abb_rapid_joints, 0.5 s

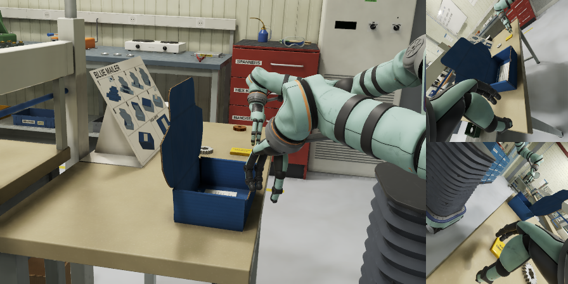R joints 40 53 -10 61 131 -121 -50, 496 -409 842, 0 1 -100, -2 100 1, 71, tips 12 -3 104, 18 81 105, 3 81 105. L joints 28 81 -19 122 106 -67 10, 426 264 945, 1 1 -100, -64 77 0, 40, tips 12 -13 105, 18 -66 105, 3 -66 105. Torso joints 231. Base. Camera 392 1015 1255, 17 -94 -29, -98 -19 4
T_ROB_R: MoveAbsJ [40.4,52.7,-10.0,61.3,131.1,-121.5,-49.7], vmax, fine, tool0;
T_ROB_R: g_MoveTo 71.3;
T_ROB_R: Set_thumb [12.1,-2.8,104.4];
T_ROB_R: Set_index [17.8,81.2,105.0];
T_ROB_R: Set_middle [3.1,81.1,105.1];
T_ROB_L: MoveAbsJ [27.9,80.7,-19.4,122.3,105.9,-66.7,9.6], vmax, fine, tool0;
T_ROB_L: g_MoveTo 40.0;
T_ROB_L: Set_thumb [12.4,-13.2,104.8];
T_ROB_L: Set_index [18.0,-65.8,105.2];
T_ROB_L: Set_middle [3.1,-65.6,105.3];
Set_torso [230.9];
Set_base [0.0,0.0,0.0];

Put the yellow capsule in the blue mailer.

T_ROB_R: MoveAbsJ [39.1,53.4,-9.3,62.4,131.8,-121.4,-50.0], vmax, fine, tool0;
T_ROB_R: g_MoveTo 71.0;
T_ROB_R: Set_thumb [12.2,-2.7,104.4];
T_ROB_R: Set_index [17.8,80.6,104.9];
T_ROB_R: Set_middle [3.1,81.3,105.1];
T_ROB_L: MoveAbsJ [27.7,81.6,-19.0,124.3,105.1,-66.3,11.3], vmax, fine, tool0;
T_ROB_L: g_MoveTo 40.2;
T_ROB_L: Set_thumb [12.5,-12.7,104.9];
T_ROB_L: Set_index [18.0,-65.2,105.9];
T_ROB_L: Set_middle [3.2,-65.7,105.3];
Set_base [51.6,48.6,-1.5];
